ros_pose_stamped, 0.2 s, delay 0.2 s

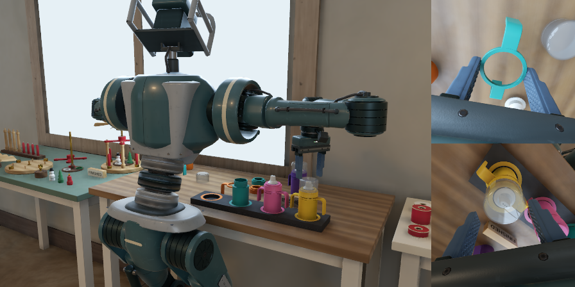R 265 -345 162, 0 1 -100, -80 59 0, 65. L 442 321 79, 2 -1 -100, -99 15 -2, 58. Base. Camera -850 -695 483, 83 52 -19, 53 -85 0
right_pose: {position: {x: 0.2654, y: -0.3448, z: 0.1622}, orientation: {x: -0.451, y: 0.893, z: 0.002, w: 0.004}}
right_gripper: {position: 0.0651}
left_pose: {position: {x: 0.4423, y: 0.3209, z: 0.0787}, orientation: {x: -0.650, y: 0.760, z: -0.008, w: 0.005}}
left_gripper: {position: 0.0580}
base: {forward: 0.0000, left: 0.0000, turn_left: 0.000}

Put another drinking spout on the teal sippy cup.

right_pose: {position: {x: 0.3558, y: -0.3147, z: 0.1814}, orientation: {x: -0.498, y: 0.867, z: 0.003, w: 0.000}}
right_gripper: {position: 0.0363}
left_pose: {position: {x: 0.4006, y: 0.2227, z: 0.1136}, orientation: {x: -0.663, y: 0.749, z: -0.007, w: 0.003}}
left_gripper: {position: 0.0521}
base: {forward: 0.0000, left: -0.0002, turn_left: 0.000}
